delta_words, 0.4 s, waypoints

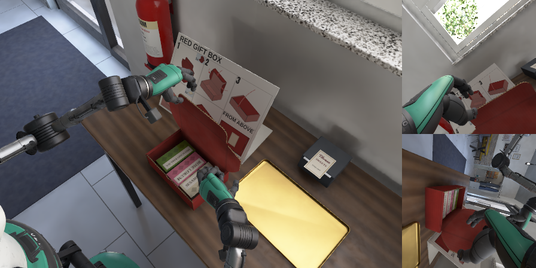R 36 755 378, 37 50 78, -90 0 43, 63, tips 15 8 125, 24 86 125, 6 86 126, -10 40 66, -21 39 59. L -62 607 563, 34 89 31, -64 46 -61, 30, tips 15 -25 124, 24 -69 125, 6 -70 126, -10 -40 66, -22 -39 59. Base. Camera 925, -3 82 57, 100 3 0

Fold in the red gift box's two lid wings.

R right 0 close 1t500499500i500500500m500500500r500500500l500500500 L down 1 tipaway 0 open 1t500501500i500500501m500500500r500500500l500500500 B500500500
